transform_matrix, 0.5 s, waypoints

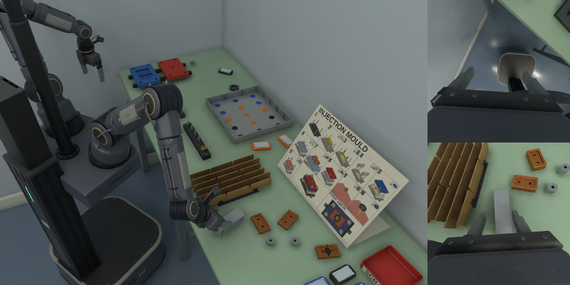R 99 -647 51, 64 -16 -76, -24 -97 0, 60. L 330 259 161, 0 0 -100, 0 -100 0, 110. Base. Camera -502 -1066 1058, 59 44 -67, 60 -80 0
right matrix: 0.732 -0.244 0.636 0.099 -0.185 -0.970 -0.158 -0.647 0.655 -0.002 -0.755 0.051; gripper: 0.060
left matrix: 1.000 0.000 -0.001 0.330 0.000 -1.000 0.000 0.259 -0.001 0.000 -1.000 0.161; gripper: 0.110
base: 0.000 0.000 0.000

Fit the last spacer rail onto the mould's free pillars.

right matrix: 0.729 -0.244 0.640 0.100 -0.182 -0.970 -0.162 -0.645 0.660 0.002 -0.751 0.022
left matrix: 1.000 0.000 -0.001 0.330 0.000 -1.000 -0.001 0.260 -0.001 0.001 -1.000 0.160
